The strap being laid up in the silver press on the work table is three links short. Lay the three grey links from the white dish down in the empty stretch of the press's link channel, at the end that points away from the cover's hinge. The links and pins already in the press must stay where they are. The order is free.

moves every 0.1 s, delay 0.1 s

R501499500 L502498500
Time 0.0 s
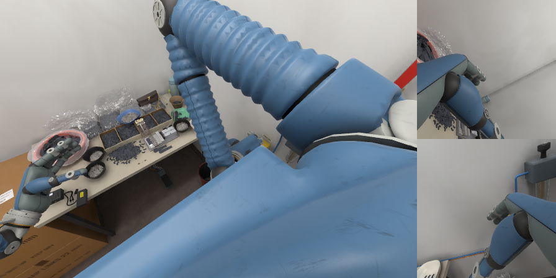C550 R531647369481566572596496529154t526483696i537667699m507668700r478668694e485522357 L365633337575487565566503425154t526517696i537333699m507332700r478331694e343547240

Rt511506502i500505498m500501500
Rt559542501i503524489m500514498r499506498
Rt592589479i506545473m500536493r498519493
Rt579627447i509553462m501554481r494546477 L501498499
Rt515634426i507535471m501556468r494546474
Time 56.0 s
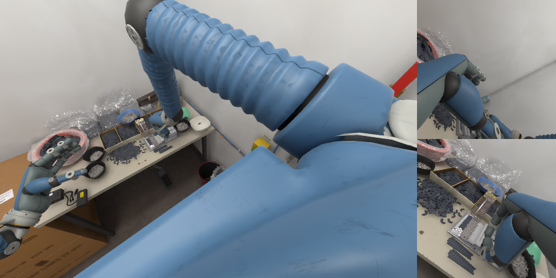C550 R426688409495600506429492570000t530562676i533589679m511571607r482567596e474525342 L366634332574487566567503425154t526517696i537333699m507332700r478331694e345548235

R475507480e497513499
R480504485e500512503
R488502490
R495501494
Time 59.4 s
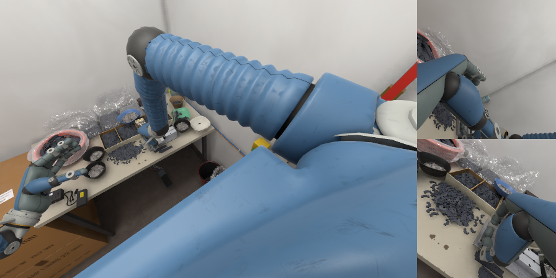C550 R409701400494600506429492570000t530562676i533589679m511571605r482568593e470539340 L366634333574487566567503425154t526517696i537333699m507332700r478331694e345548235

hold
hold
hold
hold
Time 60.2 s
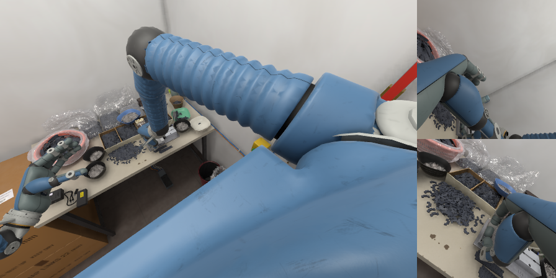C550 R409701400494600506429492570000t530562676i533589679m511571605r482568593e470539340 L366634333574487566567503425154t526517696i537333699m507332700r478331694e345548236

hold
hold
hold
hold
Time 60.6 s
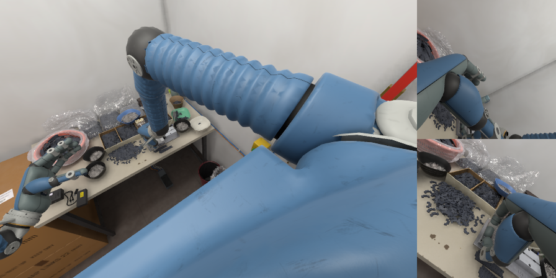C550 R409701400494600506429492570000t530562676i533589679m511571605r482568593e470539340 L366634333574487566567503425154t526517696i537333699m507332700r478331694e345548236

hold
hold
hold
hold
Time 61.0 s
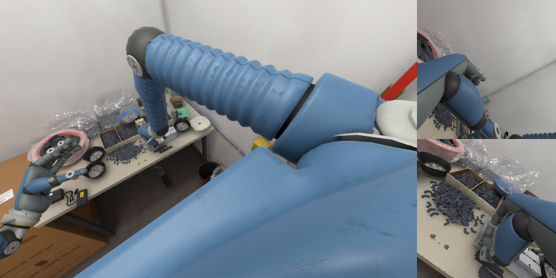C550 R409701400494600506429492570000t530562676i533589679m511571605r482568593e470539340 L366634333574487566567503425154t526517696i537333699m507332700r478331694e345548236

hold
hold
hold
hold
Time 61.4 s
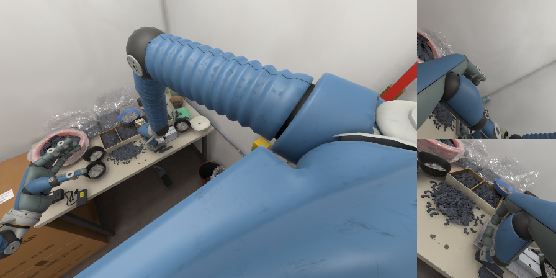C550 R409701400494600506429492570000t530562676i533589679m511571605r482568593e470539340 L366634333574487566567503425154t526517696i537333699m507332700r478331694e345548236

hold
hold
hold
hold
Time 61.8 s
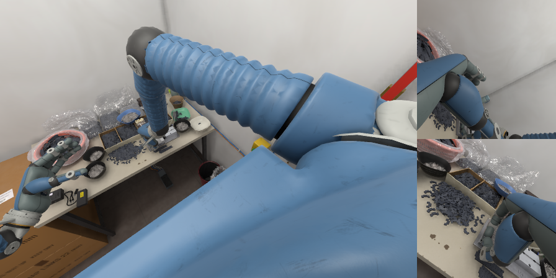C550 R409701400494600506429492570000t530562676i533589679m511571605r482568593e470539340 L366634333574487566567503425154t526517696i537333699m507332700r478331694e345548236

hold
hold
hold
hold
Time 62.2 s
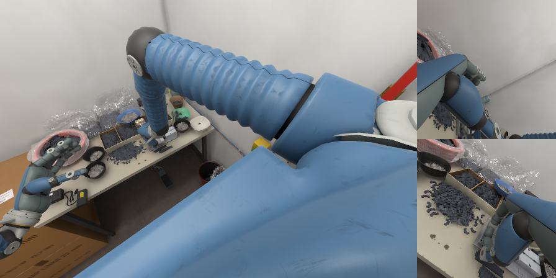C550 R409701400494600506429492570000t530562676i533589679m511571605r482568593e470539340 L366634333574487566567503425154t526517696i537333699m507332700r478331694e345548236

hold
hold
hold
hold
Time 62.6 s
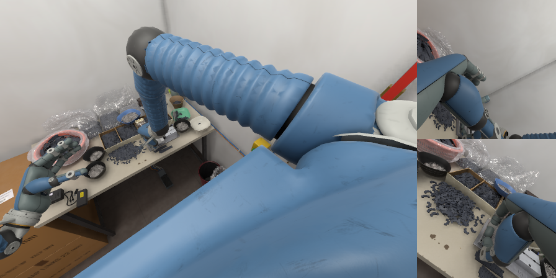C550 R409701400494600506429492570000t530562676i533589679m511571605r482568593e470539340 L366634333574487566567503425154t526517696i537333699m507332700r478331694e345548236

hold
hold
hold
hold
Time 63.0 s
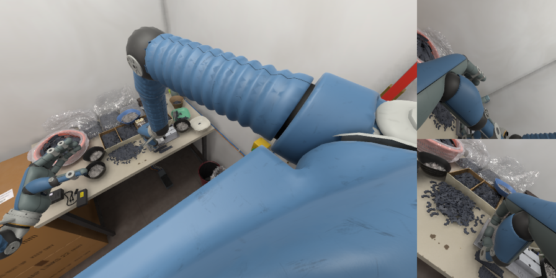C550 R409701400494600506429492570000t530562676i533589679m511571605r482568593e470539340 L366634333574487566567503425154t526517696i537333699m507332700r478331694e345548236

hold
hold
hold
hold
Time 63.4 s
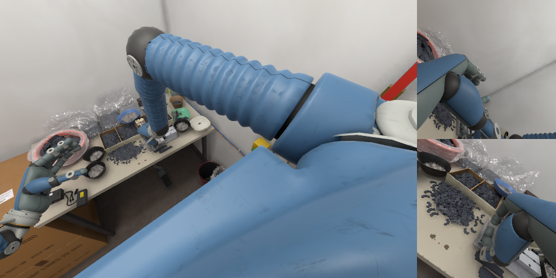C550 R409701400494600506429492570000t530562676i533589679m511571605r482568593e470539340 L366634333574487566567503425154t526517696i537333699m507332700r478331694e345548236

hold
hold
hold
hold
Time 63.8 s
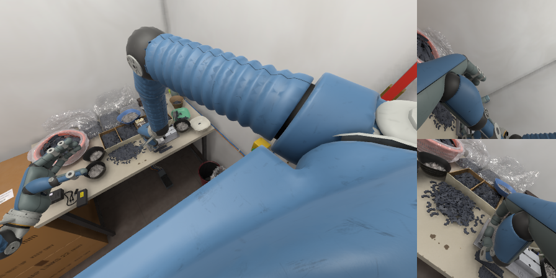C550 R409701400494600506429492570000t530562676i533589679m511571605r482568593e470539340 L366634333574487566567503425154t526517696i537333699m507332700r478331694e345548236

hold
hold
hold
hold
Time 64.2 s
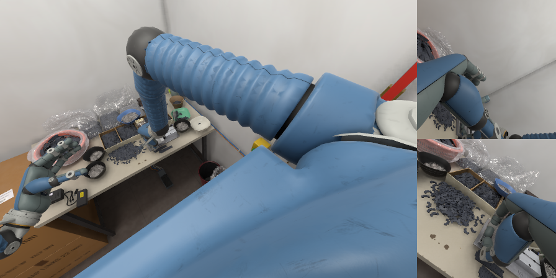C550 R409701400494600506429492570000t530562676i533589679m511571605r482568593e470539340 L366634333574487566567503425154t526517696i537333699m507332700r478331694e345548236

hold
hold
hold
hold
hold
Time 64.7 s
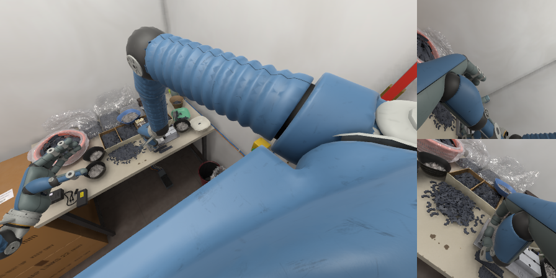C550 R409701400494600506429492570000t530562676i533589679m511571605r482568593e470539340 L366634333574487566567503425154t526517696i537333699m507332700r478331694e345548236

hold
hold
hold
hold
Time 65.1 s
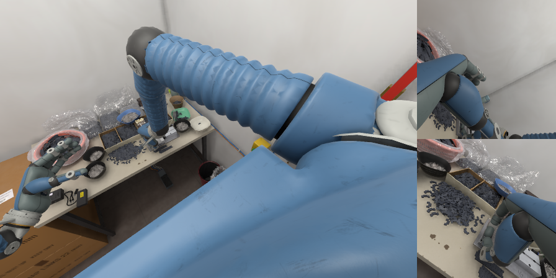C550 R409701400494600506429492570000t530562676i533589679m511571605r482568593e470539340 L366634333574487566567503425154t526517696i537333699m507332700r478331694e345548236

hold
hold
hold
hold
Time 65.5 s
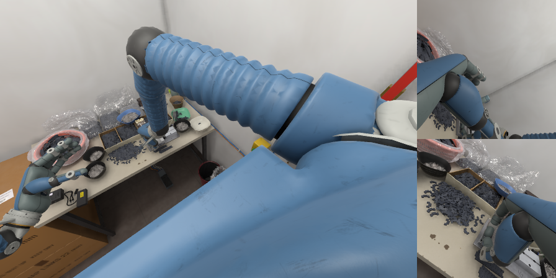C550 R409701400494600506429492570000t530562676i533589679m511571605r482568593e470539340 L366634333574487566567503425154t526517696i537333699m507332700r478331694e345548236

hold
hold
hold
hold
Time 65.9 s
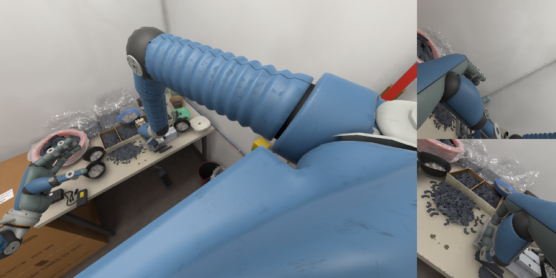C550 R409701400494600506429492570000t530562676i533589679m511571605r482568593e470539340 L366634333574487566567503425154t526517696i537333699m507332700r478331694e345548236

hold
hold
hold
hold
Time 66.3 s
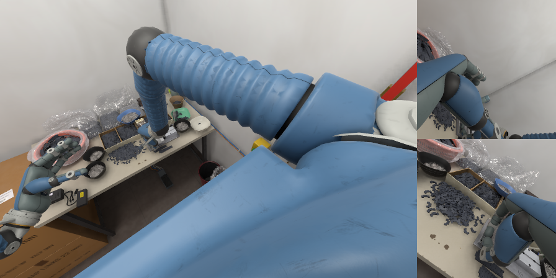C550 R409701400494600506429492570000t530562676i533589679m511571605r482568593e470539340 L366634333574487566567503425154t526517696i537333699m507332700r478331694e345548236

hold
hold
hold
hold
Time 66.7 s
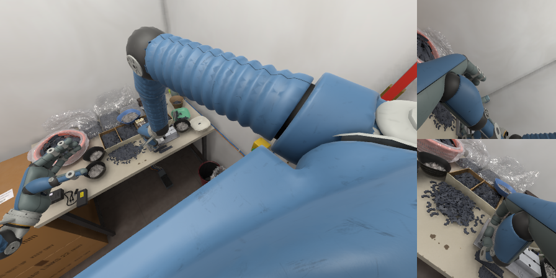C550 R409701400494600506429492570000t530562676i533589679m511571605r482568593e470539340 L366634333574487566567503425154t526517696i537333699m507332700r478331694e345548236

hold
hold
hold
hold
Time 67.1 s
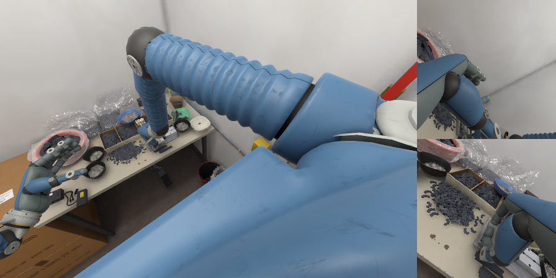C550 R409701400494600506429492570000t530562676i533589679m511571605r482568593e470539340 L366634333574487566567503425154t526517696i537333699m507332700r478331694e345548236

hold
hold
hold
hold
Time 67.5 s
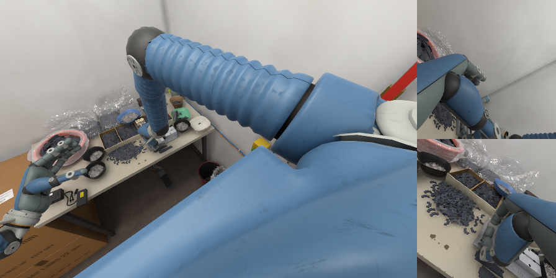C550 R409701400494600506429492570000t530562676i533589679m511571605r482568593e470539340 L366634333574487566567503425154t526517696i537333699m507332700r478331694e345548236

hold
Rt501502499i501497498
Rt500501500i500499500
Rt500499500i500501500
